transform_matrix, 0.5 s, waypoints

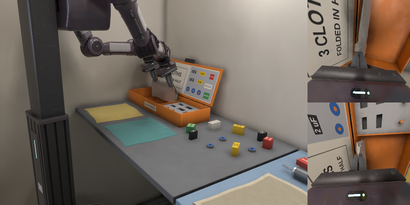R 603 36 932, 34 -6 -94, -93 15 -34, 2. L 632 203 932, 34 -6 -94, -93 16 -34, 2. Base. Camera -460 -1049 1278, 63 73 -29, 76 -65 1
right matrix: -0.165 -0.927 0.338 0.603 -0.986 0.154 -0.059 0.036 0.003 -0.343 -0.939 0.932; gripper: 0.002
left matrix: -0.169 -0.927 0.336 0.632 -0.986 0.158 -0.059 0.203 0.002 -0.341 -0.940 0.932; gripper: 0.002
base: 0.000 0.000 0.000

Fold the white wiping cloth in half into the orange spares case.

right matrix: -0.173 -0.926 0.336 0.589 -0.985 0.162 -0.062 0.038 0.003 -0.342 -0.940 0.907
left matrix: -0.169 -0.924 0.342 0.617 -0.986 0.160 -0.053 0.206 -0.006 -0.346 -0.938 0.906; gripper: 0.000
